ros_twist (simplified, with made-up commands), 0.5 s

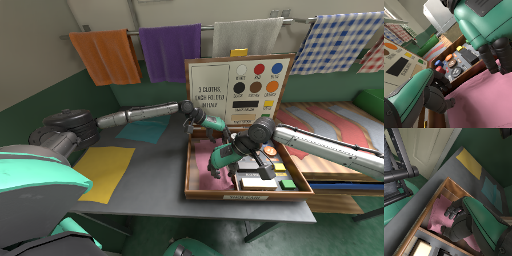R 378 56 56, 7 -15 -99, -37 92 -16, 24, tips 15 27 124, 21 67 125, 4 67 125, -13 67 122, -28 69 109. L 527 120 55, 7 -18 -98, -36 91 -20, 25, tips 15 -27 124, 21 -67 125, 4 -67 125, -13 -67 122, -27 -69 109. Base. Head 26 35. Camera 138 38 491, 65 36 -67, 43 -90 -6

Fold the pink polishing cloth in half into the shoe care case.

right_twist: {linear: {x: -0.005, y: 0.004, z: 0.080}, angular: {x: 0.21, y: 0.09, z: 0.02}}
right_gripper: {position: 0.035}
right_thumb: {thumb_x: 0.000, thumb_y: -0.010, thumb_z: 0.000}
right_index: {index_x: 0.000, index_y: 0.010, index_z: 0.000}
right_middle: {middle_x: 0.000, middle_y: 0.010, middle_z: 0.000}
right_ring: {ring_x: 0.000, ring_y: 0.010, ring_z: 0.000}
right_little: {little_x: 0.000, little_y: 0.010, little_z: 0.000}
left_twist: {linear: {x: -0.006, y: 0.004, z: 0.079}, angular: {x: 0.22, y: 0.10, z: 0.00}}
left_gripper: {position: 0.036}
left_thumb: {thumb_x: 0.000, thumb_y: 0.009, thumb_z: 0.000}
left_index: {index_x: 0.000, index_y: -0.011, index_z: 0.000}
left_middle: {middle_x: 0.000, middle_y: -0.013, middle_z: 0.000}
left_ring: {ring_x: 0.000, ring_y: -0.010, ring_z: 0.000}
left_little: {little_x: 0.000, little_y: -0.011, little_z: 0.000}
cmd_vel: {linear: {x: 0.000, y: 0.000}, angular: {z: 0.000}}
head: {pan: 0.00, tilt: 0.00}
